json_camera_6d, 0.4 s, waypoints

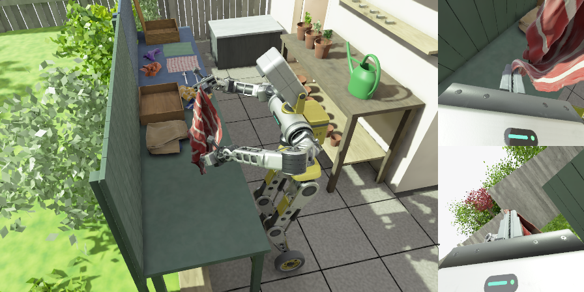R -78 -255 1378, -16 32 -93, -88 38 28, 2. L -72 59 1452, -60 15 78, 71 -36 61, 2. Base. Camera 2112, -3 -75 -66
{"right": {"position": [-0.078, -0.255, 1.378], "rotation": [-0.450, -0.864, -0.226, -0.879, 0.385, 0.281], "gripper": 0.002}, "left": {"position": [-0.072, 0.059, 1.452], "rotation": [-0.372, -0.922, -0.110, 0.705, -0.358, 0.612], "gripper": 0.002}, "base": [0.000, 0.000, 0.000]}

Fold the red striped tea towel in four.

{"right": {"position": [-0.068, -0.265, 1.373], "rotation": [-0.676, -0.724, -0.134, -0.729, 0.631, 0.266], "gripper": 0.000}, "left": {"position": [-0.072, 0.060, 1.452], "rotation": [-0.371, -0.922, -0.111, 0.705, -0.358, 0.612], "gripper": 0.000}, "base": [0.000, 0.000, 0.000]}
